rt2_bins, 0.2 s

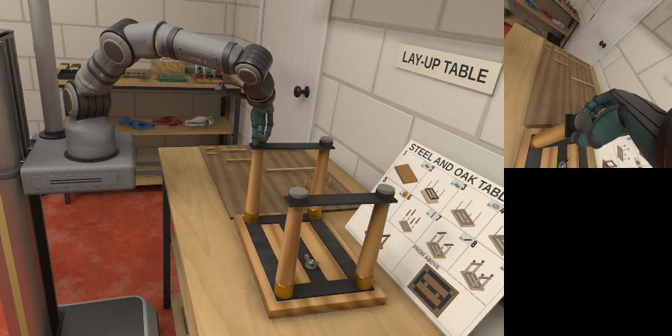R 470 -277 263, 0 -1 -100, 66 75 0, 33, tips 14 16 105, 20 61 106, 6 61 105. Base. Camera 167 -1115 571, 30 87 -40, 95 -29 9

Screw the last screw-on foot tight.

0 128 128 128 128 128 130 173 128 135 127 127 126 127 128 127 127 128 128 128
